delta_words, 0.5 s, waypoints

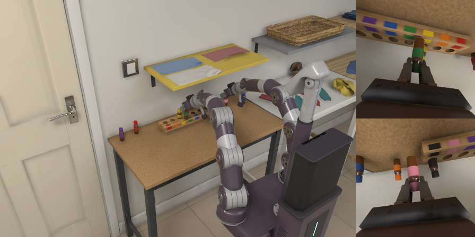R 254 919 1669, -42 63 65, -84 0 -54, 22. L 22 919 1529, -43 65 63, -83 -1 -55, 22. Base. Camera 1027, -1 54 84, 100 2 0

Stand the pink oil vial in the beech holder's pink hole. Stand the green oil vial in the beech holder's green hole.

R left 21 near 10 tipaway 0 close 4 L right 2 down 2 away 48 tipaway 0 close 3 B500500500
